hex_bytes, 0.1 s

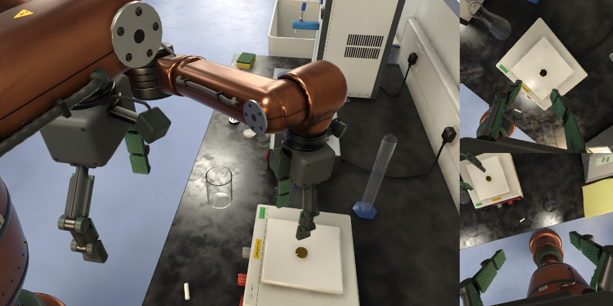R -149 366 309, 0 100 0, -17 0 -99, 138. L 112 528 432, 0 100 0, 36 0 -93, 70. Camera 745, -1 65 76, 100 1 0

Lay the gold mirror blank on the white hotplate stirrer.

done
